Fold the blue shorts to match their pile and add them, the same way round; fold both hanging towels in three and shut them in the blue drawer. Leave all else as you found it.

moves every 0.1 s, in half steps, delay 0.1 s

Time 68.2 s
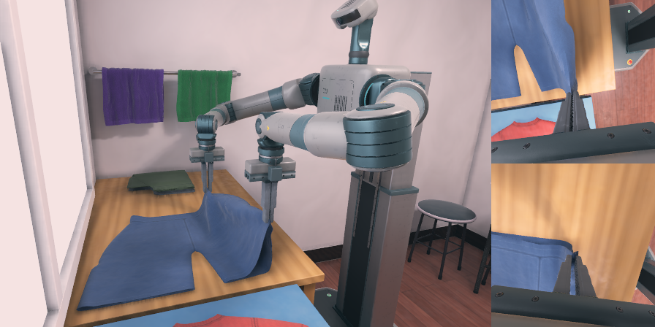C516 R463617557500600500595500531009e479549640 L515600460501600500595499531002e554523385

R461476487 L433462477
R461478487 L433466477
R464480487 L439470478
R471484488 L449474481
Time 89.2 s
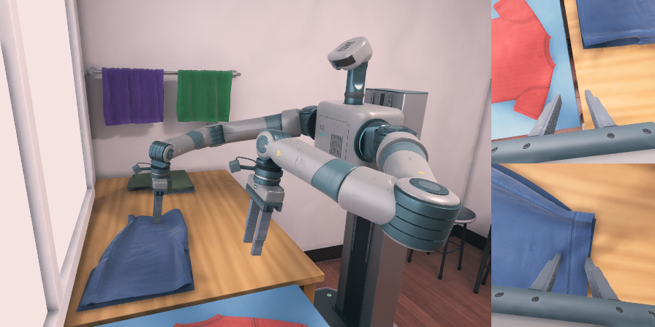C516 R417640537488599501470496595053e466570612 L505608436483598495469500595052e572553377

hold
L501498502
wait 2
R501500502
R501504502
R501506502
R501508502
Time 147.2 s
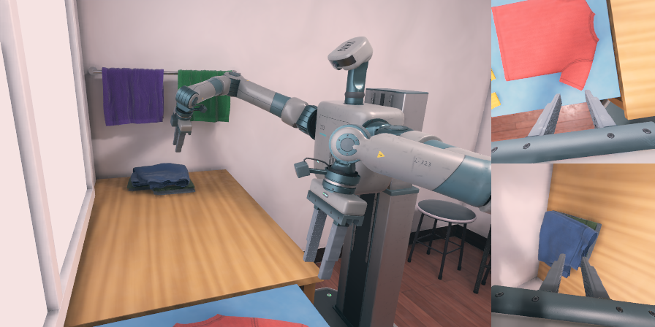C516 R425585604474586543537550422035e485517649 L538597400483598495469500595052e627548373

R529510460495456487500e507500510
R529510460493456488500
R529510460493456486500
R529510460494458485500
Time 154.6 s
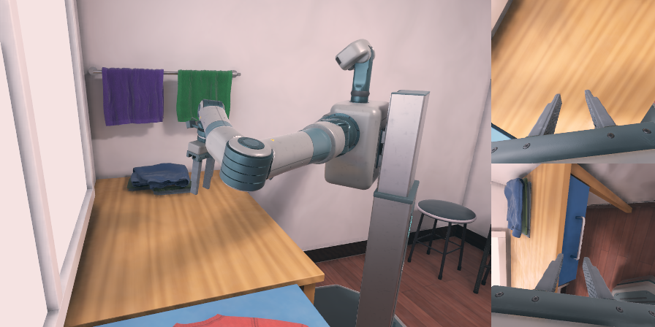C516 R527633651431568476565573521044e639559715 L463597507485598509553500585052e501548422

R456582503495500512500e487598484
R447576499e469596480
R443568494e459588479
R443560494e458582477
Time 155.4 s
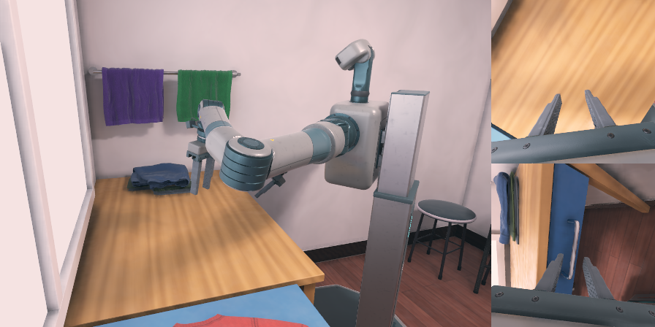C516 R512656651426561473558579519044e631587709 L463598507485598509553500585052e501548422

hold
hold
hold
R495502498
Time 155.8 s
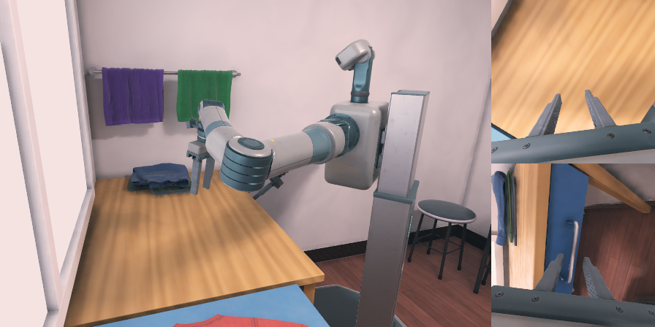C516 R510658651425561474558579518044e630589708 L463597507485598509553500585052e501548422

R489506497e494518492
R483514493e488530486
R479518491501500502497e485540481
R475522491e479538482
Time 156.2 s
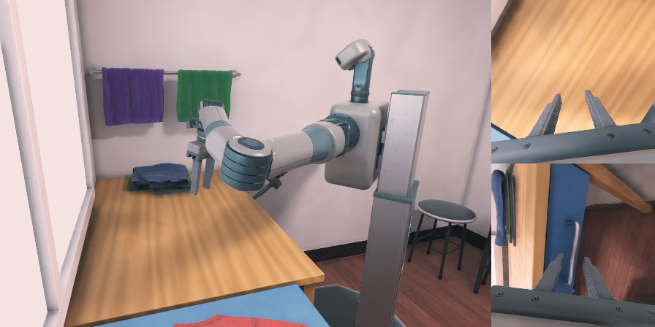C516 R507660650425561473558579519044e629591707 L463597507485598509553500585052e501548422

R470524491e473534483
R470524491
R472524490
R477518492
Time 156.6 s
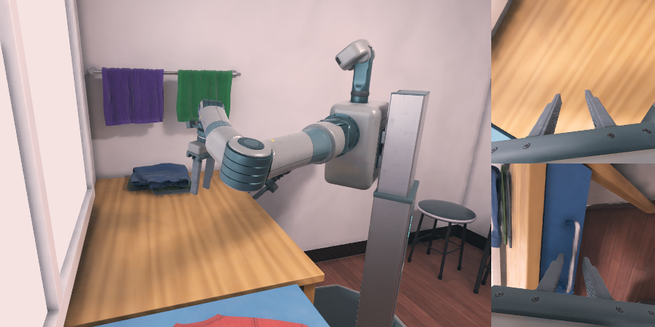C516 R503663649425561474558579519041e625597704 L463598507485598509553500585052e501548422

R483514493
R489508497
R495502498502500499500
hold
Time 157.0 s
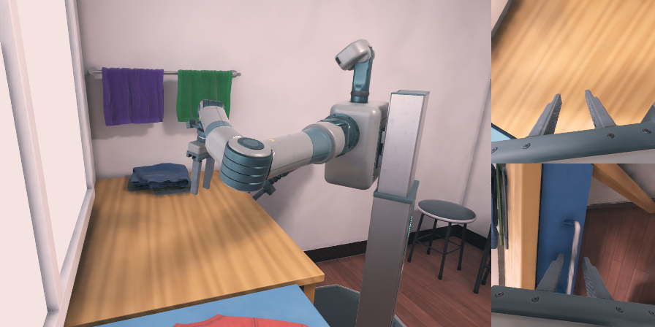C516 R499667648425561474558579519041e622600702 L463598507485598509553500585052e501548422

R502498499
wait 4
R503498501
hold
hold
R501498502500500500460
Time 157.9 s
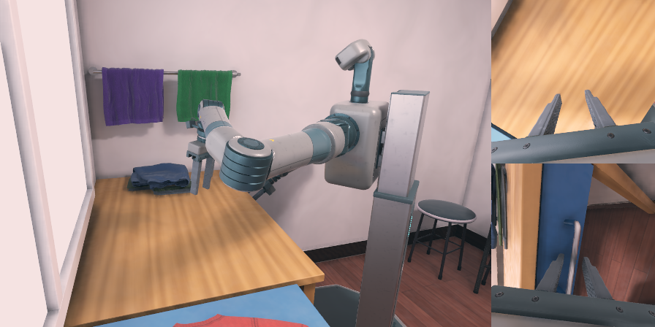C516 R499667648425561474558579519041e622600702 L463598507485598509553500585052e501548422

hold
hold
hold
hold
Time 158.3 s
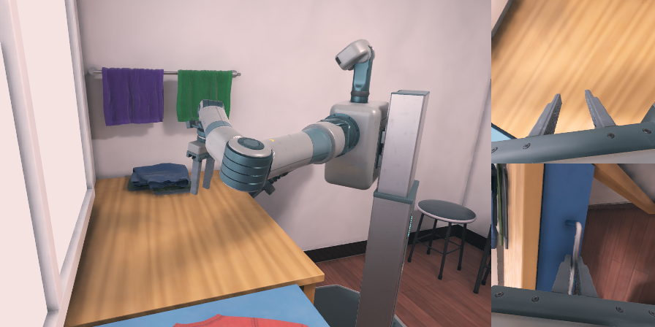C516 R499666648425561474558579520012e621599702 L463598507485598509553500585052e501548422

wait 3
R508502502
R514502504
R524502507
R539502513
R552502518
R559502521
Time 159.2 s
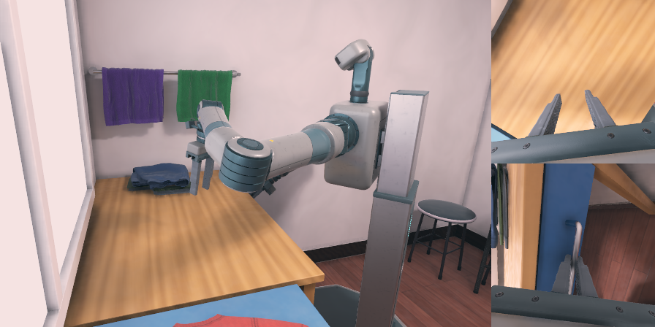C516 R500666648425561474557579520012e623599703 L463598507485598509553500585052e501548422

R559502521
R561502522
R561502522
R562502524499502498500
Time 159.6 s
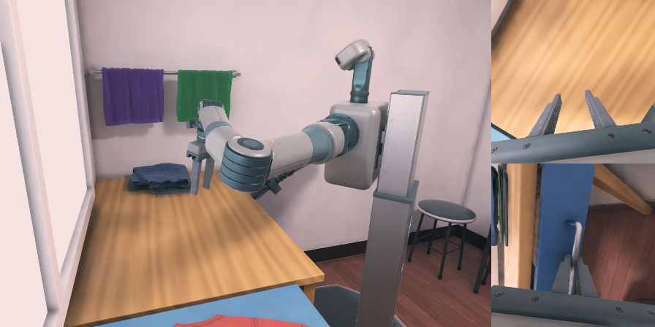C516 R507666650425561474557579520012e631597704 L463598507485598509553500585052e501548422

R561502522
R562502524
R562502524
R561502525
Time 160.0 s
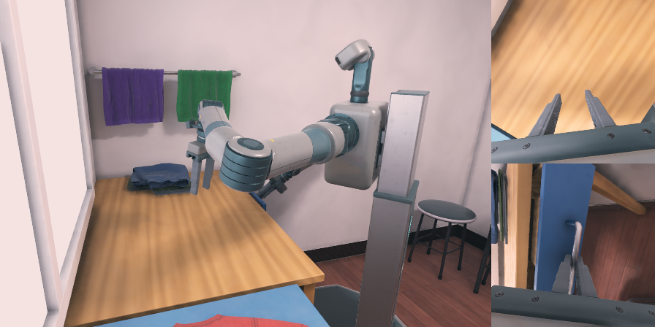C516 R516666654425560474557580520012e639595705 L463598507485598509553500585052e501548422

R561502525
R561502525
R561502525
R561502525
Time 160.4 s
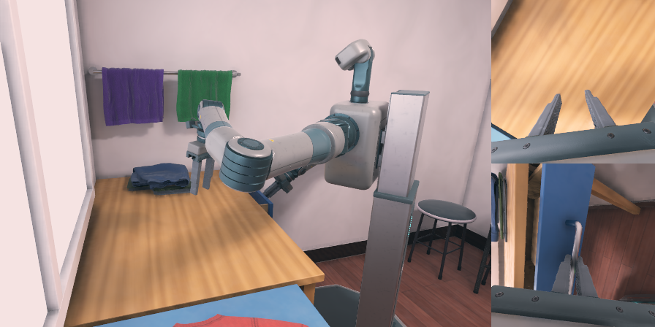C516 R524666656425560474557580520012e647591705 L463598507485598509553500585052e501548422

R561502525
R561502525
R561502526
R561502526
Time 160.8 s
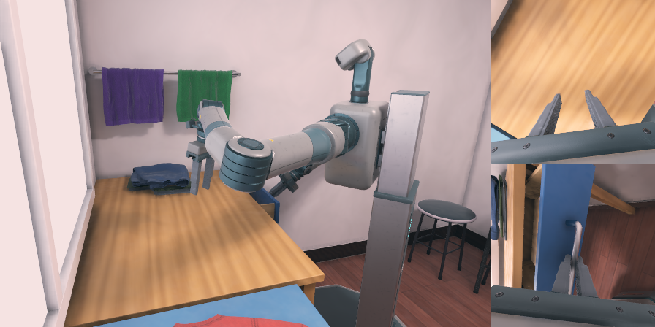C516 R532666659425560474557580520012e654588706 L463598507485598509553500585052e501548422

R561502525
R558502524
R552502522
R544502520
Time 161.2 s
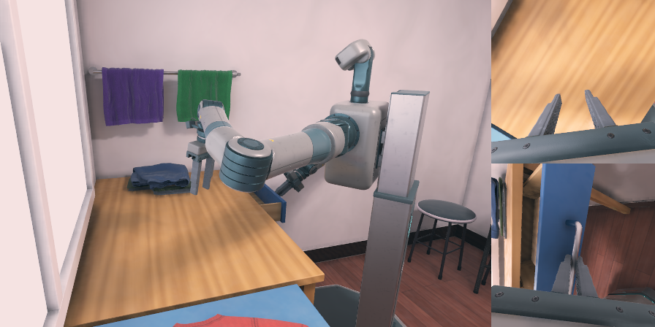C516 R540666662425560474557580520012e661583705 L463598507485598509553500585052e501548422

R536502517
hold
hold
hold
